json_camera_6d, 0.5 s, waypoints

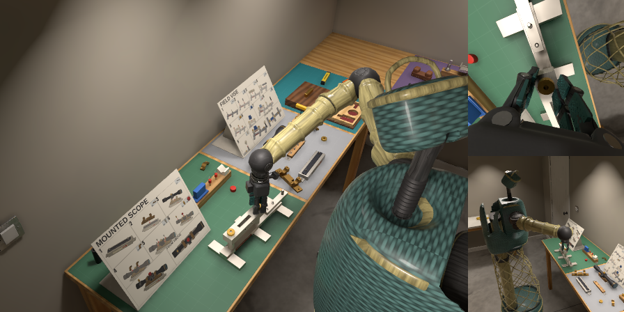R 92 190 1611, -2 75 66, 26 64 -72, 37. Base. Camera 1347, 1 -75 -66
{"arm": {"position": [0.092, 0.190, 1.611], "rotation": [0.966, -0.159, 0.205, 0.259, 0.645, -0.719], "gripper": 0.037}, "base": [0.000, 0.000, 0.000]}

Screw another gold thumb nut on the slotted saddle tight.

{"arm": {"position": [0.091, 0.190, 1.610], "rotation": [0.256, -0.644, 0.721, 0.966, 0.185, -0.178], "gripper": 0.037}, "base": [0.000, 0.000, 0.000]}
